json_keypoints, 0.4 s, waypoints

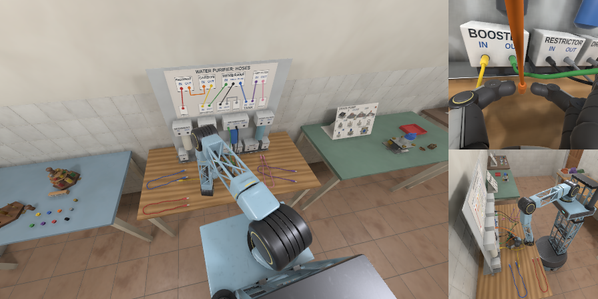R 739 71 846, 92 -35 -20, -34 -94 9, 24, tips 0 -25 158, 30 125 157, 0 23 160, -30 119 162. Base. Head -16 50. Camera 14 182 1892, 62 -18 -77, -28 -96 0
{"arm": {"points": [628.8, 112.9, 870.7, 746.2, 92.0, 844.6, 731.3, 50.6, 848.4], "thumb": [0.0, -24.9, 158.1], "index": [30.3, 124.9, 156.7], "middle": [0.0, 22.6, 159.8], "ring": [-30.3, 118.9, 162.0]}, "base": [0.0, 0.0, 0.000], "head": [-0.279, 0.873]}

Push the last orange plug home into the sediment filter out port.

{"arm": {"points": [630.1, 112.7, 871.1, 745.9, 87.3, 845.5, 734.1, 54.7, 848.5], "thumb": [0.0, -19.8, 157.9], "middle": [0.0, 17.6, 159.8], "ring": [-30.3, 124.3, 156.5]}, "base": [0.2, 0.0, 0.000]}
